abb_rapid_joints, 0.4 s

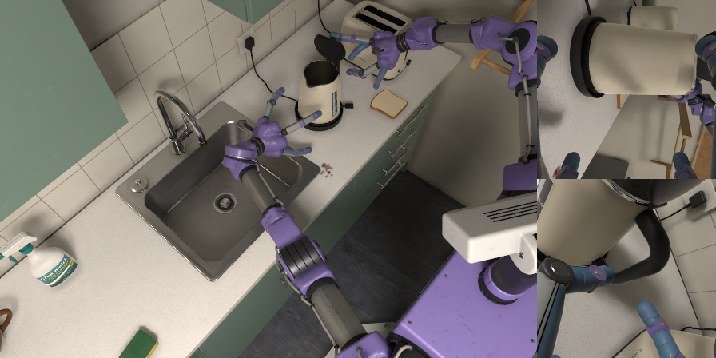R joints -51 130 69 -131 -46 -6, 745 -564 159, 69 40 -61, 54 -84 6, 48, tips 0 -34 179, 144 0 159, 0 33 179, -144 0 159. L joints 60 -20 24 -139 83 -67, 741 -255 128, 2 -96 -27, 71 -18 68, 195, tips 0 110 179, 110 0 179, 0 -110 179, -110 0 179. Camera 116 409 1262, 40 -33 -85, -72 -69 -7
T_ROB_R: MoveAbsJ [-51.2,130.4,69.4,-131.4,-45.9,-5.8], vmax, fine, tool0;
T_ROB_R: g_MoveTo 47.7;
T_ROB_R: Set_thumb [0.0,-33.9,178.9];
T_ROB_R: Set_index [144.1,0.0,159.3];
T_ROB_R: Set_middle [0.0,33.4,178.9];
T_ROB_R: Set_ring [-144.1,0.0,159.3];
T_ROB_L: MoveAbsJ [60.3,-20.0,24.2,-139.2,82.9,-67.3], vmax, fine, tool0;
T_ROB_L: g_MoveTo 195.4;
T_ROB_L: Set_thumb [0.0,109.8,178.8];
T_ROB_L: Set_index [109.8,0.0,178.8];
T_ROB_L: Set_middle [0.0,-109.8,178.8];
T_ROB_L: Set_ring [-109.8,0.0,178.8];

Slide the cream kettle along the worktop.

T_ROB_R: MoveAbsJ [-51.4,130.4,68.9,-131.0,-47.2,-5.8], vmax, fine, tool0;
T_ROB_R: g_MoveTo 48.2;
T_ROB_R: Set_thumb [0.0,-34.2,178.9];
T_ROB_R: Set_index [147.0,0.0,157.3];
T_ROB_R: Set_middle [0.0,33.7,179.3];
T_ROB_R: Set_ring [-147.0,0.0,157.3];
T_ROB_L: MoveAbsJ [60.1,-20.2,24.4,-139.1,81.7,-66.5], vmax, fine, tool0;
T_ROB_L: Set_middle [0.0,-109.9,178.8];
T_ROB_L: Set_ring [-109.9,0.0,178.8];
